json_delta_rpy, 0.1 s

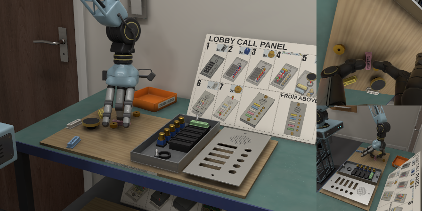R 673 -78 32, -15 -5 -99, -92 -36 16, 16, tips 0 -21 158, 30 125 157, 0 18 160, -30 125 157. Camera -432 -747 557, 84 41 -35, 44 -90 1

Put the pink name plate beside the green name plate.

{"arm": {"position": {"x": 0.2, "y": 0.1, "z": -3.0}}}
